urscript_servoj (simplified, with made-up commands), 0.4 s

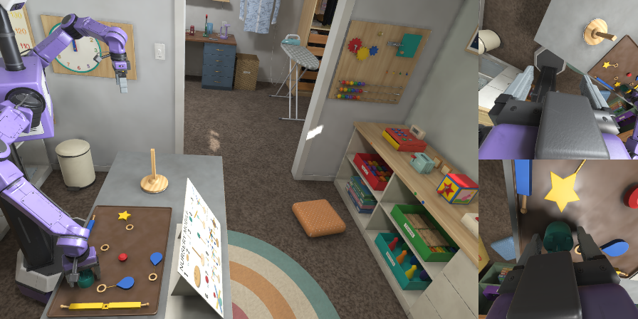R joints 69 111 61 80 -56 -53 -116, 141 -704 30, 0 1 -100, 100 -2 0, 72. L joints 131 7 76 81 97 109 -146, 418 -52 453, 0 0 -100, 0 -100 0, 94. Torso joints 816. Base. Camera 230 -1433 992, 45 70 -56, 88 -47 12
right: servoj([1.2071, 1.9306, 1.0601, 1.4040, -0.9695, -0.9227, -2.0247])
right: rq_move(61)
left: servoj([2.2823, 0.1199, 1.3243, 1.4149, 1.6855, 1.9066, -2.5532])
left: rq_move(0)
set_torso([0.816])
set_base([0.000, 0.000, 0.0000])

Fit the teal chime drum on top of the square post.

right: servoj([1.2145, 1.9161, 1.0364, 1.3910, -0.9638, -0.9030, -2.0350])
left: servoj([2.2820, 0.1190, 1.3239, 1.4139, 1.6854, 1.9070, -2.5537])
set_base([0.000, 0.000, 0.0002])
